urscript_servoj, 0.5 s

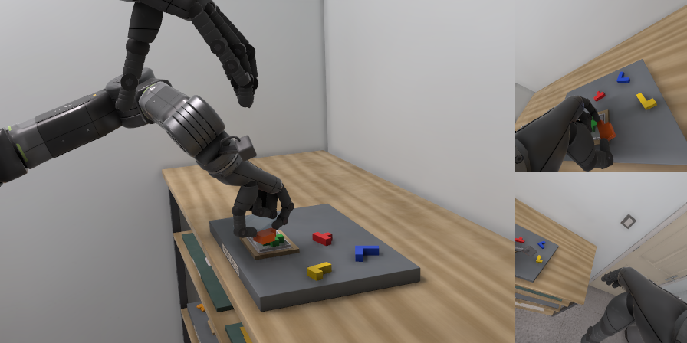R joints 145 44 -85 86 -86 100 -138, 508 -238 339, 0 0 -100, 100 0 0, 96, tips 15 -12 123, 21 106 124, 4 106 125, -13 107 122, -28 104 102. L joints 121 20 -101 92 72 -94 105, 588 86 69, 1 -2 -100, -81 -58 0, 21, tips 17 -22 107, 17 -70 108, 6 -45 63, -11 -42 56, -22 -41 51. Torso joints 162. Camera 562 -812 401, 2 97 -24, 100 -4 -6
servoj([2.5293, 0.7688, -1.4920, 1.4925, -1.4983, 1.7375, -2.4088]) # right
rq_move(0) # right
set_thumb([0.015, -0.012, 0.123]) # right
set_index([0.021, 0.106, 0.124]) # right
set_middle([0.004, 0.106, 0.125]) # right
set_ring([-0.013, 0.107, 0.122]) # right
set_little([-0.028, 0.104, 0.102]) # right
servoj([2.1113, 0.3518, -1.7679, 1.5978, 1.2617, -1.6355, 1.8336]) # left
rq_move(200) # left
set_thumb([0.017, -0.022, 0.107]) # left
set_index([0.017, -0.070, 0.108]) # left
set_middle([0.006, -0.045, 0.063]) # left
set_ring([-0.011, -0.042, 0.056]) # left
set_little([-0.022, -0.041, 0.051]) # left
set_torso([0.162])

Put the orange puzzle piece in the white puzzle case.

servoj([2.5274, 0.7675, -1.4872, 1.4910, -1.5003, 1.7405, -2.4090]) # right
servoj([2.2297, 0.2176, -2.0505, 1.3259, 1.7111, -1.8706, 2.5261]) # left
rq_move(240) # left
set_thumb([0.017, -0.029, 0.104]) # left
set_index([0.018, -0.061, 0.105]) # left
set_middle([0.006, -0.045, 0.062]) # left
set_little([-0.021, -0.041, 0.051]) # left
